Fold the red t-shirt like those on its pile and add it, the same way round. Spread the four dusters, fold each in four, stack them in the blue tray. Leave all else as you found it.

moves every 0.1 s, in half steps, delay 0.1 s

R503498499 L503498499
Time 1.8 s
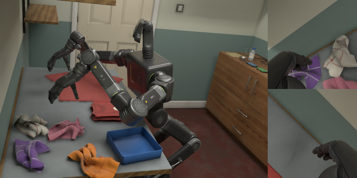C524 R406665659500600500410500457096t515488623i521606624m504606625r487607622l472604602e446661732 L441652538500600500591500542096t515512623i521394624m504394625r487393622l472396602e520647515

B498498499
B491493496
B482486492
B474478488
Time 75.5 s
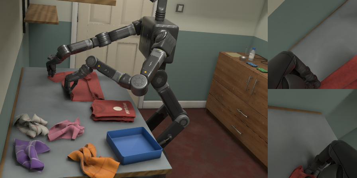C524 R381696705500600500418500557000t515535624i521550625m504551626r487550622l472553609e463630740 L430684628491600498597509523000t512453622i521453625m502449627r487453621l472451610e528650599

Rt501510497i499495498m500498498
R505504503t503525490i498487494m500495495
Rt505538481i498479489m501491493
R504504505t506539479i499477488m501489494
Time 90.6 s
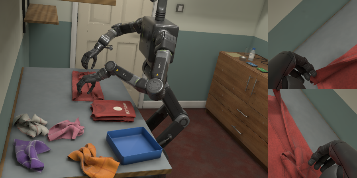C524 R444679722490599490434486426037t515521624i521573625m504572625r487573621l472575610e484627821 L450684633476597496596524512037t515479625i521428625m504427626r487428621l472425609e550650592

R513494470503480499500 L496494495499528495500
R518496462503478499500 L493496496499530495500
R521496457503476499500 L493496496499532495500
R523496449504476498500 L491496495499532495500
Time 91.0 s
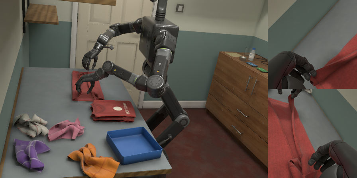C524 R448678715493599491448489416037t515521624i521573625m504572625r487573621l472575610e479627816 L449683632481598500598519489037t515479625i521427625m504427626r487428621l472425609e548642586

R526496441504476498500e462504454 L490496494497532494500
R530496434501476498500e462506447 L487498495497532494500
R533496429501474498500 L488496493499534495500
R534498427503474499500 L488496493499534495500
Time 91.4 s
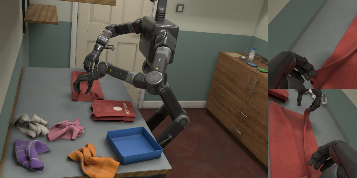C524 R453678702496600492463491408037t515521624i521573625m504572625r487573621l472575610e471628806 L447683631485599502593515467037t515479625i521427625m504427626r487428621l472425609e545636583

R534498427503474499500 L485496494499534495500
R536498428504474498500 L485496494497536494500
R535496430504474498500 L487496495497536494500
R531496432503476499500 L488496497497534494500
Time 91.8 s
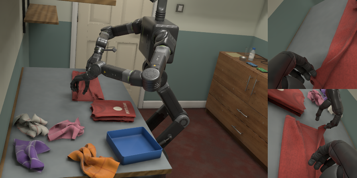C524 R460678687499600495481495402037t515521624i521573625m504572625r487573621l472575610e464630791 L444683629490599503583510445037t515479625i521427625m504427626r487428621l472425609e539633583

R529498436503478499500 L488498497499534495500
R527500439502482501500e481498433 L490496497499534495500
R527500439500486500500 L490496497497534494500
R526502441500488500500 L492496498497532494500
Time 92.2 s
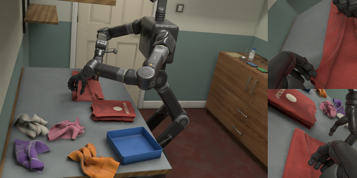C524 R465678675499600496493496400037t515521624i521573625m504572625r487573621l472575610e461630780 L442683629495600504570506429037t515479625i521427625m504427626r487428621l472425609e534633585

R523502442502488501500 L496498500497532494500
R520504442502488501500 L497498501498530496500
R519504444502488501500 L497500501498530499500
R521506445500488500500 L497504501497528501500
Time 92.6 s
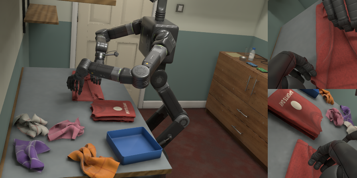C524 R469679661499600498503498400037t515521624i521573625m504572625r487573621l472575610e459631764 L441683628499600503550503414037t515479625i521427625m504427626r487428621l472425609e526633588

R518506446500490500500 L499506502497526498500
R517506447500490500500 L500508500497524498500
R515506451502490501500 L499506502498522499500e477494512
R514508453502490501500 L500506500498520499500
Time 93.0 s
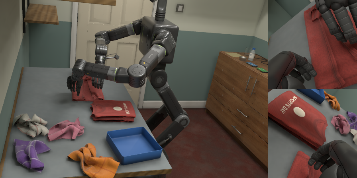C524 R472681650500600499510499401037t515521624i521573625m504572625r487573621l472575610e460631752 L440685628500600501534501406037t515479625i521427625m504427626r487428621l472425609e521633591

R513508454500490500500 L499504502498518499500
R514506457500492500500 L501504503498512499500
R512504460500492500500 L502500504
R511504465500492500500
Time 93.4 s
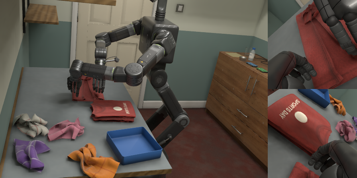C524 R475683640500600500516500401037t515521624i521573625m504572625r487573621l472575610e463632741 L440686628500600500526500403037t515479625i521427625m504427626r487428621l472425609e518633593

R508504470500494500500
R506502482
R503500495
hold
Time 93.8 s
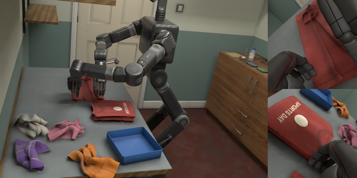C524 R475684636500600501519501402037t515521624i521573625m504572625r487573621l472575610e465632737 L440686627500600500526500403037t515479625i521427625m504427626r487428621l472425609e519633593

hold
hold
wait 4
R502504504500498500500e498496499 L501504503
R504514505 L501510503499502502500
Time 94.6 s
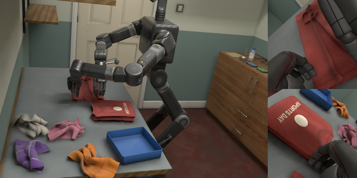C524 R476684636500600500520500402037t515521624i521573625m504572625r487573621l472575610e464632737 L440686628500600500526500403037t515479625i521427625m504427626r487428621l472425609e518633593

R502522504499498502500 L500518504
R504526505499496502500 L498520503
R504528505 L499522502498502499500
R505526503500496500500 L499520502
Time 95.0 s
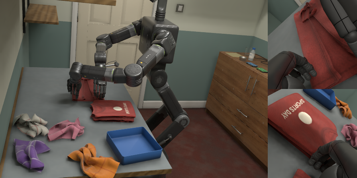C524 R476689637499600500522500402037t515521624i521573625m504572625r487573621l472575610e465633737 L440690628500600500525500403037t515479625i521427625m504427626r487428621l472425609e518634594

R503524502 L498518503499504502500
R503518502500498500500 L499514502
R502510504
L502500501
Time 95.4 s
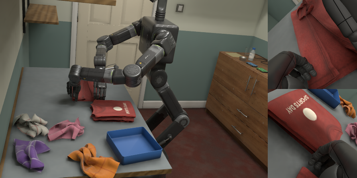C524 R476694637500600500523500403036t515521624i521573625m504572625r487573621l472575610e467636737 L439694628499600500523500403037t515479625i521427625m504427626r487428621l472425609e517636596

hold
Rm500501501
L501498503
Lm500501499
hold
L501498503
hold
Rm501501500
Lm500499501
hold
R502498501
hold
R502500501
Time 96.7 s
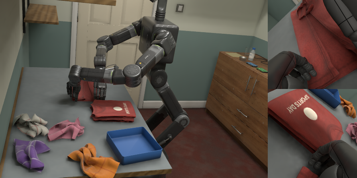C524 R476694637500600500523500403037t515521624i521573625m505573626r487573621l472575610e467636737 L439694628499600500523500403037t515479625i521427625m504427626r487428621l472425609e517636596

R501502503m499501499 L501502503
R501504503 L501504503
R501504503 L501506503
R502502501 L503506502m499501499
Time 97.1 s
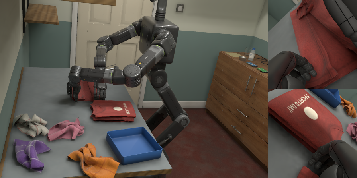C524 R476695637500600500523500403037t515521624i521573625m504573625r487573621l472575610e467637737 L439695628499600500523500403037t515479625i521428625m504427626r487428621l472425609e517636596

R502502501
Rm500500501 L502504501
R501504503t501501500 L502506501
hold
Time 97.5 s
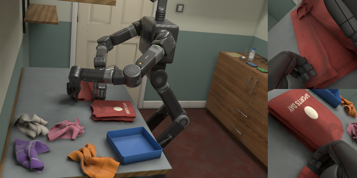C524 R477695637499600500523500403037t515521624i521573625m504573625r487573621l472575610e467637737 L439695628499600500523500403036t515479625i521428625m503428625r487428621l472425609e517637596

R501504503 Lm500500501
Rt501501501
Lm501499501
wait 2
Rt501501500
Rt501505500i500498500m500497500r500498500l501498500 Lt500497500i500501501m500502500r500502500l500503500
R500504504t500507499i500496500m500495500r500495500l501496500 L502506504t500495500i500504500m500505500r500504500l500505500
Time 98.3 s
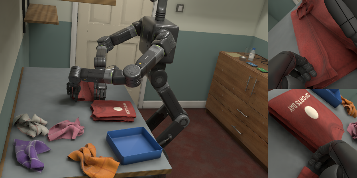C524 R477695637499600501523501403036t515521625i521572625m504572625r487573621l472575610e467637736 L439695628499600500523501403035t515478625i521428625m504428625r487428621l472425609e517637596

R500504507m500495500 L501506505t500495500i500504500r500504500l500505500
R499504509t500507499i500496500m500495500r500495500l500496500 L500506507t500495500i500505500m500505500r500504500l500505500
R499504509i500496500m500495500r500495500l500496500 L501506505t500495500i500504500m500505500r500504500l500505500
R499504509i500496500m500495500l500496500 L501506505t500495500i500504500m500505500r500504500l500505500
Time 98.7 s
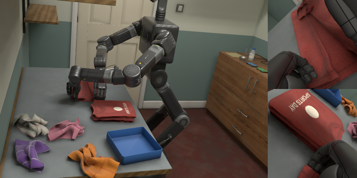C524 R476695638499600501523501403027t514525624i521568625m504566626r487567621l473570610e467637737 L438695629499600500523501403025t515473625i521433625m504434625r487433621l472431609e516637597

R499504509t501504500i500496500m500494500r500495500l500495500 L501506505t500496500i500504500m500505500r500504500l501505500
R499504509t501504500i500496500m500494500r500495500l500494500 L500506507t500496500i500504500m500505500r500504500l501505500
R498504511t501504500i500496500m500494499l500494500 L500506507t499495500i500503501m500505500r500504500l500505500
R498506511t501504500i500495500m500494499r500495500l500494500 L501506505t499495500i500503501m500505500r500504500l500505500
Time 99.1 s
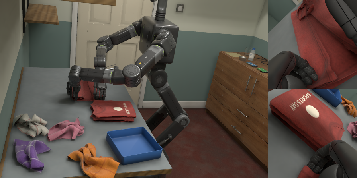C524 R476695639499600500523500403016t514530624i521562625m504559626r487560621l473563610e466637739 L438695631499600500523500403013t516467625i521439625m504440625r487438621l473438609e516637597

R498506511t501504500i500495500m500494499r500495500l500494499 L501506505t499495500i500504501m500505500r500504500l500505500
R499506509t501504500i500495500m500495500r500495500l500494499 L501508505t500494500i500505500m500505500r500505500l500505500
R499506509t500504500i500495500m500495500r500495500l500494500 L501508505t500493500i500506500m500505500r500505500l500505500
Rt500504500i500495500m500495500r500495500 Lt500493499i500506500m500505500r500505500l500505500
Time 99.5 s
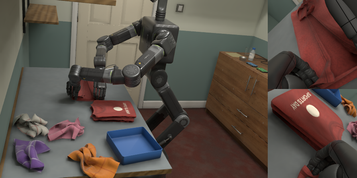C524 R476696640499600500523500403007t514534624i521557626m504554626r487554621l472555609e466637740 L438695632499600500523500403004t515463626i521444626m504445626r487444621l472444609e516637597

Rt501504501i500494500m500494500r500495500l500495500 L502506501t500491499i500506500m500505500r500505500l500505500
Rt501504500i500494499m501493499r500495500l500495500 Li500507499m500506500r500505500l500505500
Rt501501500i500493499r500496500 Lt500495498i500504499m500502499r500506500
Rt500504499i500497499m501497498 Lt501479492i499512495m500506496
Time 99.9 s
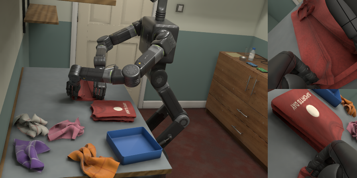C524 R476695640499600500523500403001t515535625i521552626m504550627r487549622l472550610e466637740 L438695632499600500523500403000t515463626i521447626m504448627r487450622l472450609e515637598

R500506504t502519493i499490496m501494496 Lt504464483i498520491m501510494
Rt504533485i498483492m501490494 Lt506454475i497526487m501513493
Rt506542478i498478489m501487493
hold
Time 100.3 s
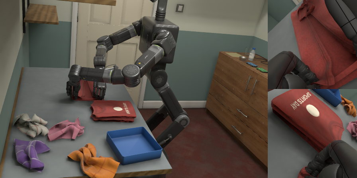C524 R476695640499600500523500403000t515537624i522551626m505550626r487548622l472549609e466637740 L438695632499600500523500403000t515460626i521447626m505449626r487453621l472451609e515637598

hold
Rm502486493
Rt506538478i498476488
hold
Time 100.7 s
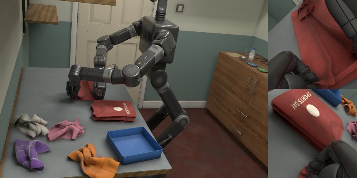C524 R476695640499600500523500403000t515540624i521552626m505549626r487547622l472549609e466637740 L438695632499600500523500403000t515460626i521447626m504449626r487453621l472451609e515637598

hold
R501492510 L501494505498500499500
R501478514 L501480510
R498464520498500499500 L497466517
R496454523 L497454521498500499500
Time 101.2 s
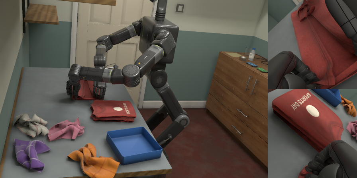C524 R475693642499600500523500403000t515540624i521552626m505549626r487547622l472549609e465636743 L438693633500600499523499403000t515460625i521447626m504449626r487453621l472451609e515636597

R494450529498500499500 L495450527
R494450534497500498500 L495452532498500499500
R495454536497502498500 L493454535497498498500
R493456540496502500500 L492456537
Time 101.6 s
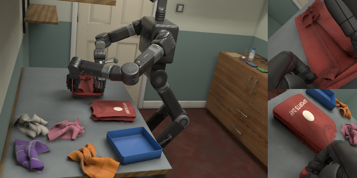C524 R474685646500600499523499403000t515540624i521553626m505549626r487547622l472549609e462633748 L437685637500600499523499403000t515460625i521447626m504449626r487453621l472451609e513634597

R493458540496500500500 L490458541496500500500
R493462540497500498500 L490462541496500500500
R495468536 L492470537
R495476532498502499500 L493476531498498499500
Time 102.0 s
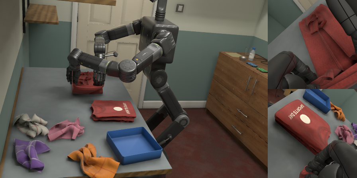C524 R472676655501600495522495403000t515540624i521553626m505549626r487547622l472549609e459630758 L434676646501600495524495403000t515460625i521447626m504449626r487453621l472451609e508631600

R495486520 L498486520
R499494509 L499492509
hold
hold
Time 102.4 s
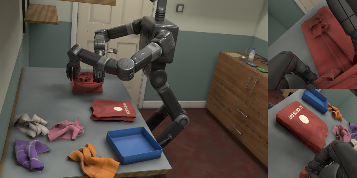C524 R472674658501600495521495402000t515540624i521553626m505549626r487547622l472549609e459629761 L434674649502600495525495403000t515460625i521447626m504449626r487453621l472451609e507630600

hold
hold
R499486513 L499486513497500501500
R495474527498500499500e493482528 L495474527
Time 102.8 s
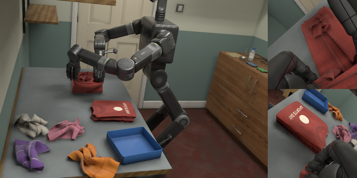C524 R472673659501600495521495402000t515540624i521553626m505549626r487547622l472549609e459629762 L433673649502600495525494403000t515460625i521447626m504449626r487453621l472451609e507630601

R492464537496500500500 L493464540497500501500
R491462543 L492460544496500500500
R491456546497500498500 L490454548e470474519
R490456548497500498500 L490454548496500500500
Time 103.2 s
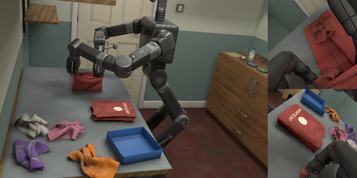C524 R470665667502600492521492403000t515540624i521553626m505549626r487547622l472549609e457625770 L432666658502600492525492403000t515460625i521447626m504449626r487453621l472451609e502626604

R491456546 L490456545
R492458544498498499500 L490458545
R494462538498498499500 L493462540498500499500
R493470531498500499500 L495468532497500501500
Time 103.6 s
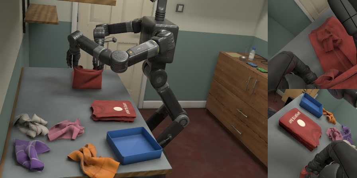C524 R468657675502600490522490403000t515540624i521553626m505549626r487547622l472549609e458621779 L429657666502600490525490404000t515460625i521447626m504449626r487453621l472451609e496622609

R496480519 L498480520
hold
hold
hold
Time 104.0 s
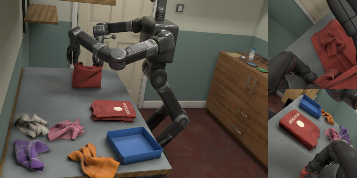C524 R467655678502599490521490403000t515540624i521553626m505549626r487547622l472549609e458620782 L429655669502599489525489404000t515460625i521447626m504449626r487453621l472451609e495621610

hold
hold
R504500500 L503498499
hold
hold
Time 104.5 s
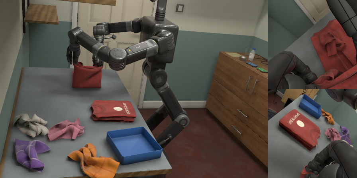C524 R467655677502599490521490403000t515540624i521553626m505549626r487547622l472549609e458620782 L429655668502599490525489404000t515460625i521447626m504449626r487453621l472451609e495621610

L503498499
hold
hold
B500496500
B500485500
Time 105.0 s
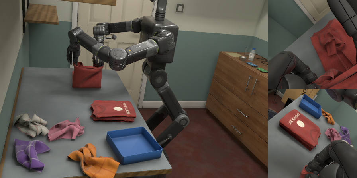C524 R467655678502600490521490403000t515540624i521553626m505549626r487547622l472549609e458620782 L429655668502599490525490404000t515460625i521447626m504449626r487453621l472451609e495621611

L501498505498500499500 B500471500
R497496512497500501500 B500459500
B500452500
R500498507 B500452500
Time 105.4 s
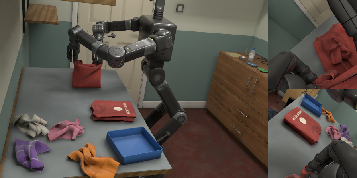C524 R464655691502599490522490403000t515540624i521553626m505549626r487547622l472549609e456620793 L426655682502599489525489404000t515460625i521447626m504449626r487453621l472451609e492621622

B500459500
B500472500
B500487500
hold
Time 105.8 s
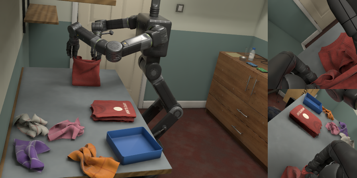C524 R460655708502599489521489403000t515540624i521553626m505549626r487547622l472549609e451620810 L422655699503599488525488404000t515460625i521447626m504449626r487453621l472451609e488621638

hold
hold
hold
hold
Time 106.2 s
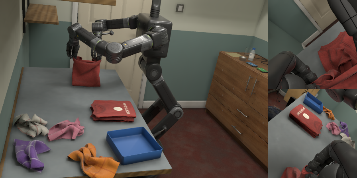C524 R461655706502599490522490403000t515540624i521553626m505549626r487547622l472549609e451620811 L422655697502599489525489404000t515460625i521447626m504449626r487453621l472451609e488621639

hold
hold
hold
R500504507498500499500 L500504507498500499500
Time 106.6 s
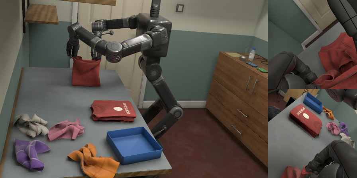C524 R460655706502599490521489403000t515540624i521553626m505549626r487547622l472549609e451620811 L422655697502599489525489404000t515460625i521447626m504449626r487453621l472451609e488621639

R498512520496500500500 L498512520496500500500
R494518529494500499500 L496518530496500500500
R495520532494500499500 L495520532494500499500
R494524534492500498500 L495524532494500499500
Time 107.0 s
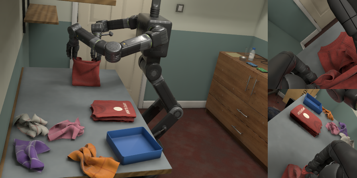C524 R459659711503599486521486403000t515540624i521553626m505549626r487547622l472549609e454623817 L421659702503599486525486404000t515460625i521447626m504449626r487453621l472451609e486621643

R494526534492500498500 L495526532494500499500
R493530535492500498500 L493528535494500499500
R493530535492500498500 L492528537492500498500
R494532538491500499500 L492530537491500499500
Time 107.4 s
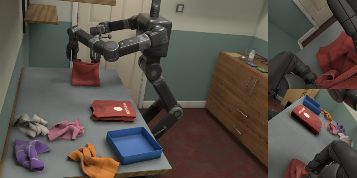C524 R458665718505598480521480404000t515540624i521553626m505549626r487547622l472549609e459627826 L420665709505598481524481405000t515460625i521447626m504449626r487453621l472451609e483623650

R493532540491500499500 L494530538491500499500
R491534539492500498500 L494532538494500499500
R492534537490500497500 L494532538494500499500
R493534535492500498500 L493534535492500498500
